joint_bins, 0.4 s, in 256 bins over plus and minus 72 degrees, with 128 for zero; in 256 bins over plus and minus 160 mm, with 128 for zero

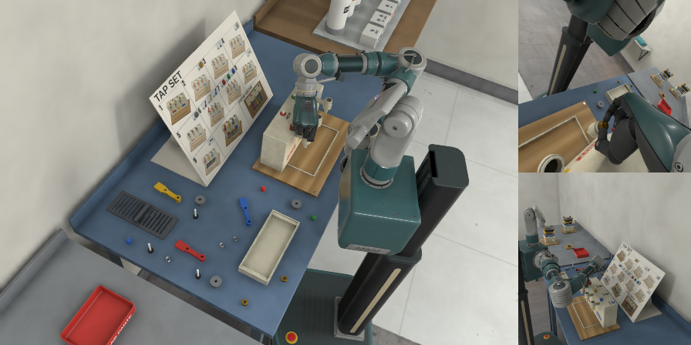R joints 84 116 -76 134 134 -88 -80, 203 -297 966, -1 0 -100, -18 98 0, 5, tips 18 32 106, 19 59 108, 6 45 64, -10 42 57, -22 42 52. Torso joints 617. Base. Camera 303 675 2042, 2 -60 -80, -99 -13 7

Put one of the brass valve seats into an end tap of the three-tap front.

128 128 128 128 128 128 128 17 129 126 129 127 132 129 128 128 128 128 128 128 128 128 128 128 128 128 128
